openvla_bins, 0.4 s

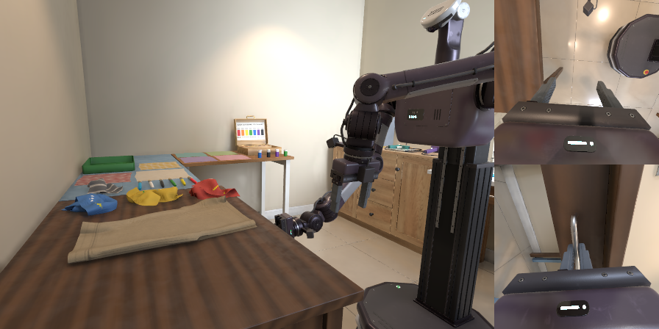R 45 252 939, -91 20 -35, -13 -97 -22, 10. L 261 103 708, -5 95 30, 92 -7 38, 81. Base. Camera 451, 0 -99 -17

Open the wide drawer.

149 126 137 128 128 128 0 128 128 128 128 128 128 187 128 128 128
